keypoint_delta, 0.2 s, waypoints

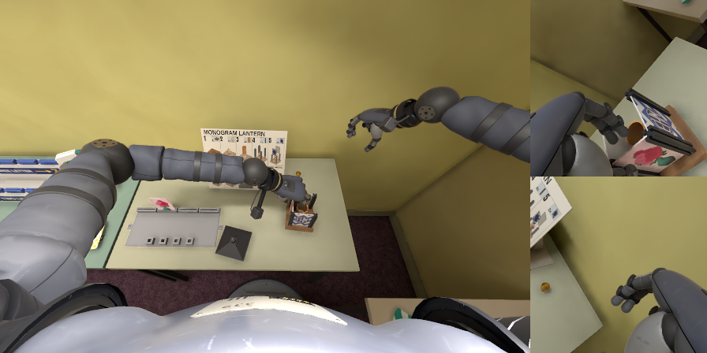R 299 466 444, 0 100 0, -47 0 88, 55, tips 15 12 124, 24 82 126, 7 82 125, -10 40 66, -21 39 59. L 92 611 302, 11 98 18, -99 8 14, 31, tips 15 -24 124, 24 -70 126, 6 -70 125, -10 -42 60, -22 -40 54. Base. Camera 757, 0 84 55, 100 0 0

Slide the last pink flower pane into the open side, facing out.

R500500500497499503503500496t500500500i500500500m500500500r500500500l499500499 L465480507497500498504500486t500502500i500499500m500499500r500502505l501501504 B500500500
